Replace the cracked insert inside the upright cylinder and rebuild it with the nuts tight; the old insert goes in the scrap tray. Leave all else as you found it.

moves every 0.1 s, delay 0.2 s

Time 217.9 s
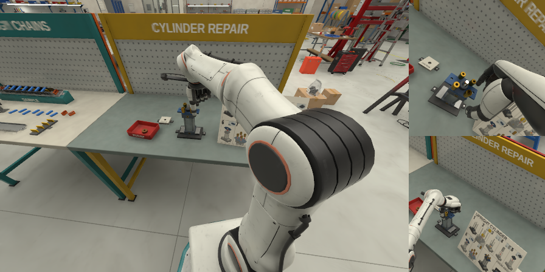C543 R489597407500600501511499599048t522518677i521613678m508562605r486557593l470555584e528532276

R497500530
R481501518
R469499506
R464498503
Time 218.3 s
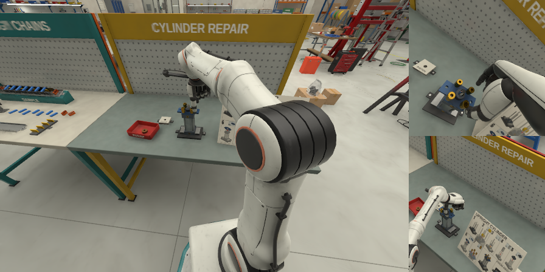C543 R488597416501600500511500599051t518516677i522614678m508562605r486557593l470555584e526534284

R460498504t518510502
R463499505t514515501
R471500492t510507500
R480499472t517514501
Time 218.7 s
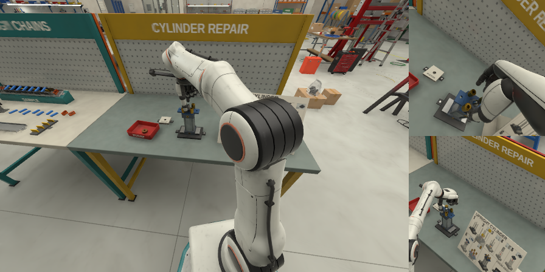C543 R474597418502600501511499599055t511512676i522614678m508562605r486557593l470555584e521536290

R500498467t505509500
R522498479t498500500
R533499492t496497500
R540500495t495497500
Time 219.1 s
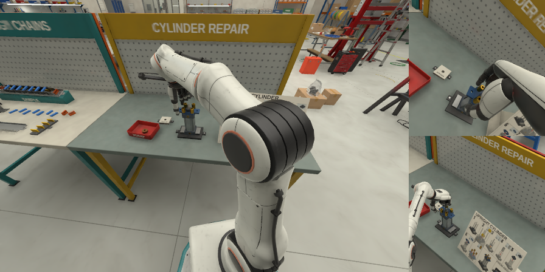C543 R469596409501600502511498599046t526522677i522615678m508562605r486557593l470555584e521534285

R541499492i497489500
R537498494t499499500i499496500
R532500507
R522500526i497488500
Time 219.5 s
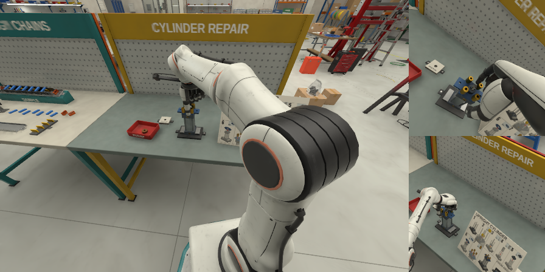C543 R483596407500600502510498599052t521519677i525622679m508562605r486557593l470555584e527532278

R501499532
R481500518i500501500
R469499506
R463499503
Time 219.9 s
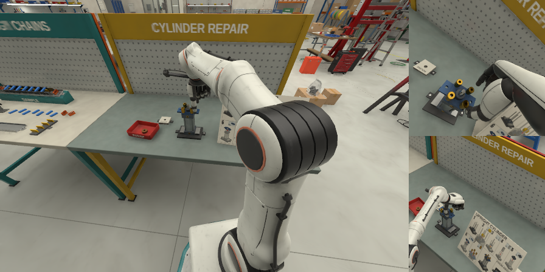C543 R488597416500600500511500599049t519517677i521613678m508562605r486557593l470555584e526534283

R460499504t518508502
R461499506t518516501
R471500492t509507500
R480499472t515515501
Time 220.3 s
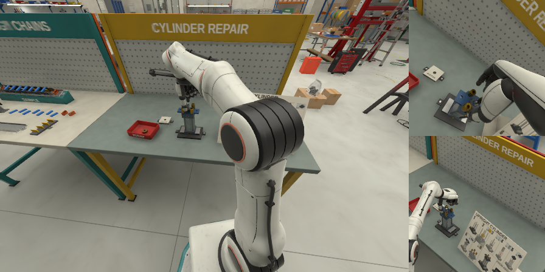C543 R474597418502600501511499599056t512511676i521615678m508562605r486557593l470555584e521536290

R501498467t503507500
R522498480t498500500
R533499492t496497500
R540500495
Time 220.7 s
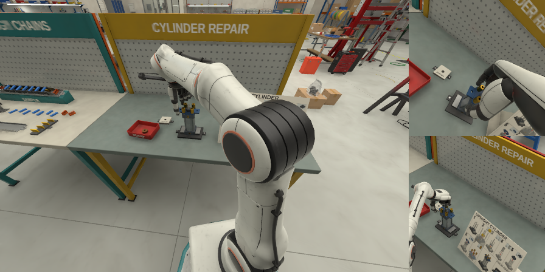C543 R469596409501600502511498599046t525521677i522616678m508562605r486557593l470555584e521534285

R541499493i497488499
R537498494
R533500507i497495499
R523499525i497487500
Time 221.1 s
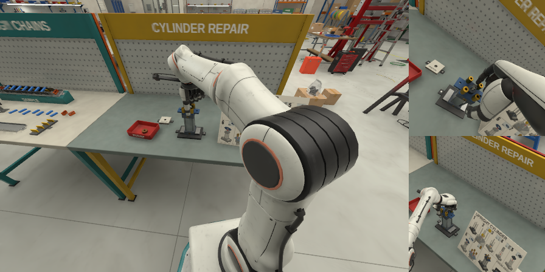C543 R483597407500600502510498599052t521518677i525622678m508562605r486557593l470555584e527532278

R501499532i499496500
R480501520i500500501
R469500506i500502500
R464499503
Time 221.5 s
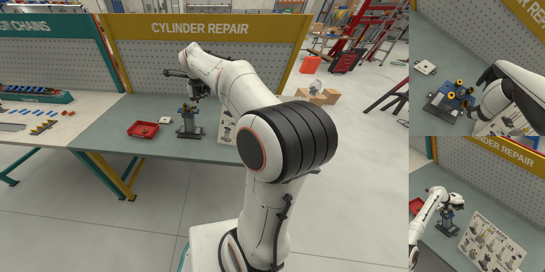C543 R488597416500600500511500599050t518516676i521612678m508562605r486557593l470555584e526534283

R460499504t518508502
R459499506t523516502
R471500493t509508500
R479499472t519512501
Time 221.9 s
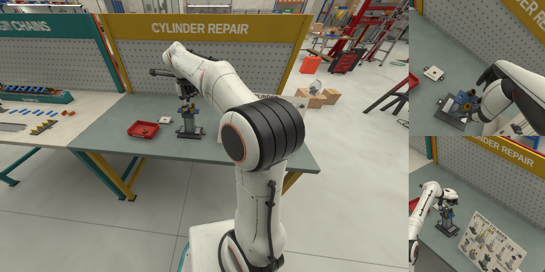C543 R474597418502600501511499599055t512512676i521614678m508562605r486557593l470555584e521536290

R499498468t509511500
R521499479t498500500
R533499492t495497500
R541500495i497497500
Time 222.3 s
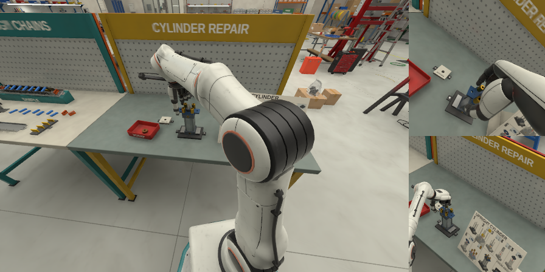C543 R469597409501600502511498599046t527522676i522616678m508562605r486557593l470555584e521534285

R545499494i495490500
R538498496i499495500
R531499499i497496500
R524500498i494491499
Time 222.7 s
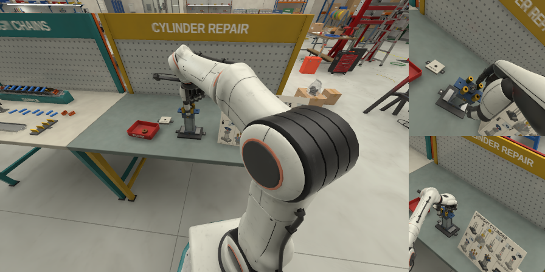C543 R482596407499600502509498600050t522519676i526619679m508562605r486557593l470555584e527532278

Ri499493500
Ri500499500
Ri501502500
hold
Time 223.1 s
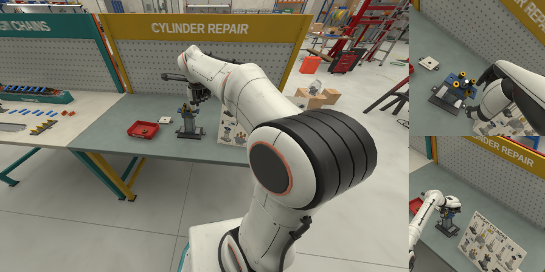C543 R489597407500600501511499599047t522518676i521612678m508562605r486557593l470555584e529532275

R501499502
R503499518
R502499532
R489500525
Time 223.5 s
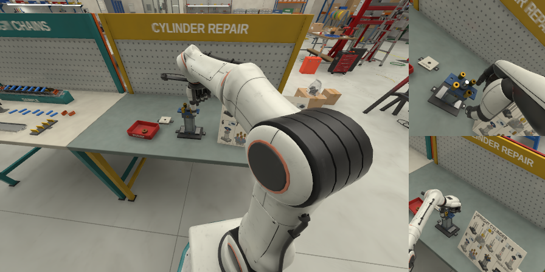C543 R489597408501600501512499599049t522518676i522615678m508562605r486557593l470555584e528532276

R475499510
R466498503
R461499503t514504501
R456498503t522506503
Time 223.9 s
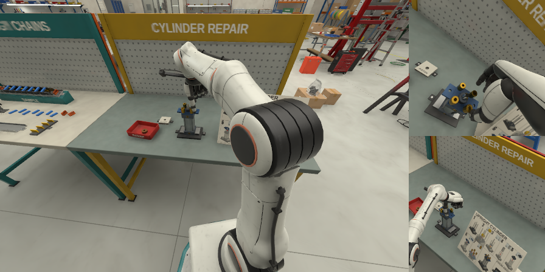C543 R484597417502600501511499599052t505515675i522615678m508562605r486557593l470555584e524534286

R454497499t537510505
R462498481t552517507
R483503467t526514501
R511499472t503504500
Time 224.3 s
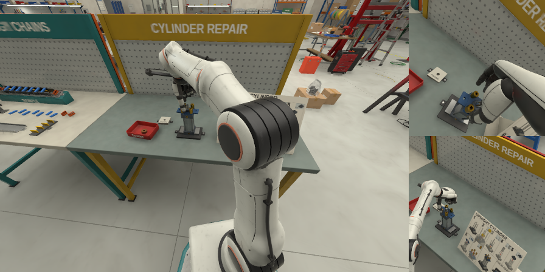C543 R469596417501600501508499600056t515511676i522615678m508562605r486557593l470555584e520536291

R529497487t491497500
R536499494t489496500
R544500494i494498500
R551500495i489494499
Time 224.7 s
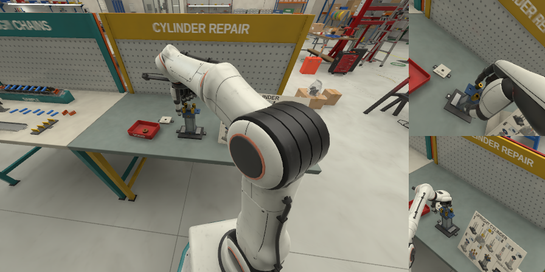C543 R472596408500600502509498600048t526521677i529618678m508562605r486557593l470555584e524533282

R543499496t499499500i494488500
R523500506
R503499517i500495500
R484500519i501501500
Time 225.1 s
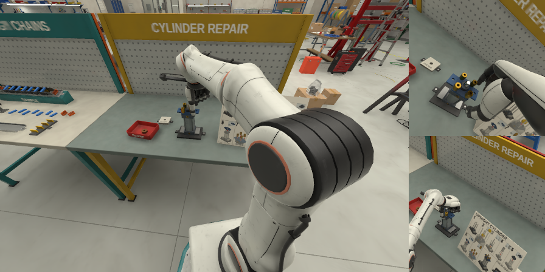C543 R488597407500600502510499599048t521519677i520615678m508562605r486557593l470555584e528532276

R470500515
R467499514
R471499515
R471499510
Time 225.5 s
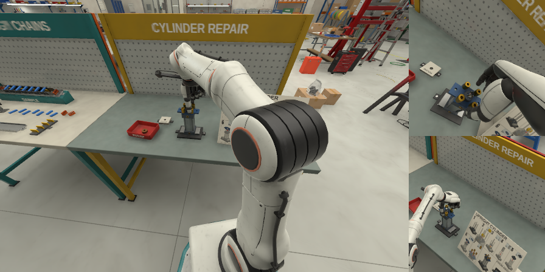C543 R480597415501600501511499599050t521517677i521614678m508562605r486557593l470555584e524534285

R470499502
R477499490t515507501
R489498481t522511503
R513498482t516511501
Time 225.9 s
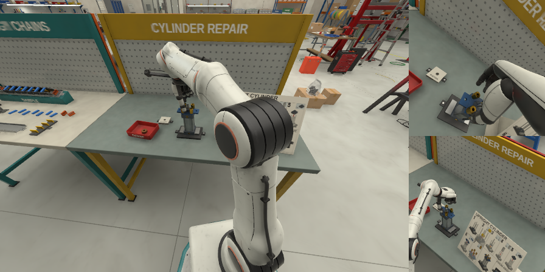C543 R469597418502600501510499600058t502509674i521614678m508562605r486557593l470555584e518537292

R533499486t502502500
R535498484t498498500
R529499481
R532499485t497498500
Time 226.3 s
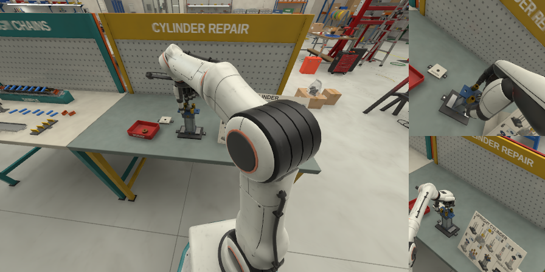C543 R477597410501600502511498599047t524520677i521614678m508562605r486557593l470555584e524533282

R536499494
R528500507i497492500
R507499517i498489500
R482499520i500498500
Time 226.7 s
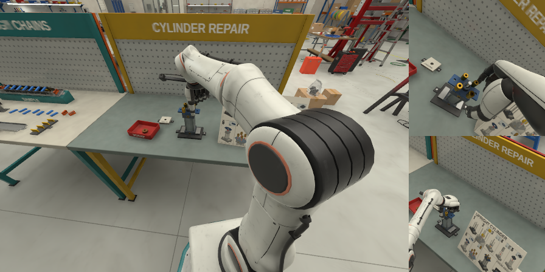C543 R489597407500600502511498599050t521518677i522618678m508562605r486557593l470555584e528532276

R468500516
R467500514i500501500
R471499515i500501500
R471499511
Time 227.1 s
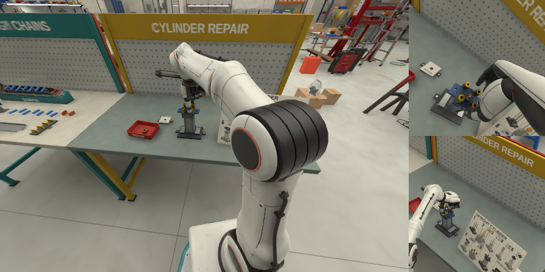C543 R480597415501600501511499599050t521517677i521614678m508562605r486557593l470555584e524534284

R470499503t505503500
R477499490t515508501
R491498481t522513502
R515498481t510509501
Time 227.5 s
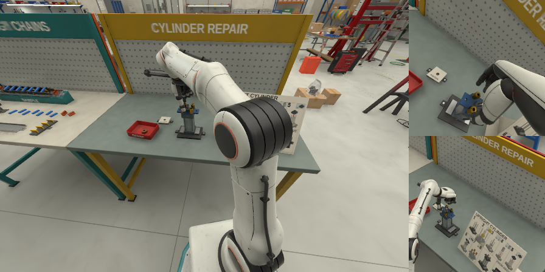C543 R469597418501600501510499599060t508507675i521614678m508562605r486557593l470555584e518537292

R533498485t500501500
R535499484t497498500
R529499482
R531499488
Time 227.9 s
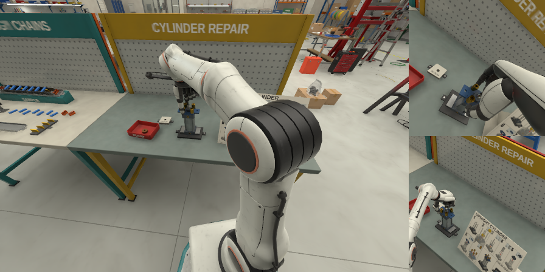C543 R476597411501600502511498599047t524520677i521614678m508562605r486557593l470555584e523534284

R533499496
R528499498
Ri498490499
R502499499i500498500
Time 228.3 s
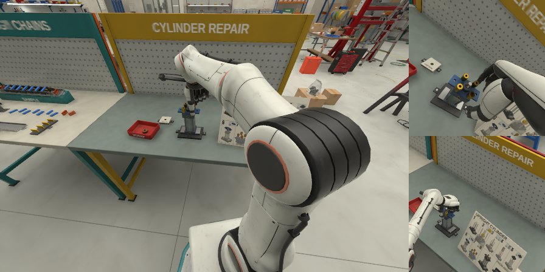C543 R488597407500600502511498599050t522518677i522618678m508562605r486557593l470555584e528532276

R500500500
Ri501502500
Ri500501500
hold
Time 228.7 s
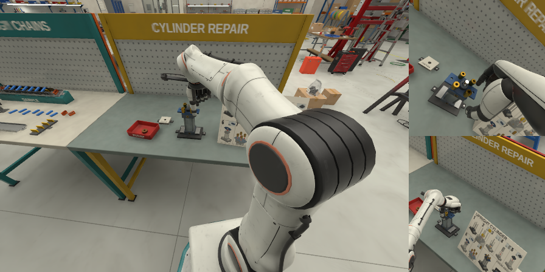C543 R489597407500600501511499599048t522518676i521614678m508562605r486557593l470555584e528532276

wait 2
R503490504
R506481508t500498500i500502500
R507477507
R505478502t500498500i500502500
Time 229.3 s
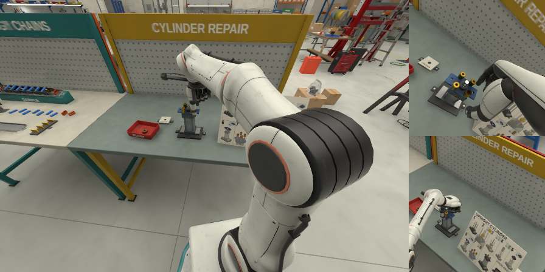C543 R489595407501600501512499599049t522518677i521615678m508562605r486557593l470555584e528532276

R504475498t500495500i500505500
R503473496t500498500i500502500
R503474494t500493500i500507500
R503475494t500498500i500502500
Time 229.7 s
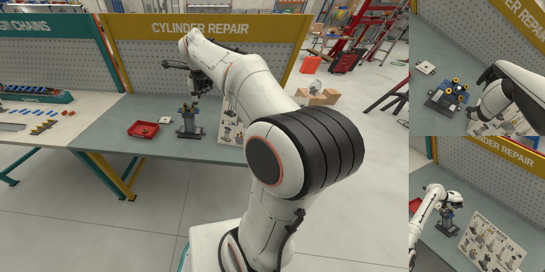C543 R492585409501600501512499599053t522516677i521618678m508562605r486557593l470555584e528532278

R502477494t500493500i500507500
R502481494t500498500i500502500
R502487495t500493500i500507500
R501492496t500492500i500507500
